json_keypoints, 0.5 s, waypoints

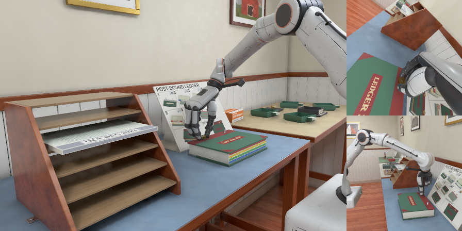R 674 -106 79, 1 -1 -100, 18 98 0, 19, tips 23 44 177, 32 86 179, 8 83 178, -14 59 88, -31 58 80. Base. Camera -50 674 351, 74 -65 -18, -66 -75 -2
{"arm": {"points": [673.0, -105.7, 198.6, 670.1, -125.6, 78.7, 677.3, -87.1, 78.5], "thumb": [22.6, 44.0, 177.1], "index": [32.2, 86.0, 178.6], "middle": [8.0, 83.0, 177.7], "ring": [-14.1, 58.9, 88.2], "little": [-31.0, 58.0, 79.6]}, "base": [0.0, 0.0, 0.000]}

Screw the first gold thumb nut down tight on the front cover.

{"arm": {"points": [672.7, -105.9, 198.6, 669.4, -128.4, 78.7, 677.5, -84.4, 78.5], "thumb": [29.6, 39.7, 176.3], "index": [28.5, 92.3, 178.2], "middle": [0.2, 82.5, 178.0], "ring": [-14.1, 58.9, 88.3], "little": [-30.6, 58.1, 79.7]}, "base": [0.2, 0.0, 0.000]}
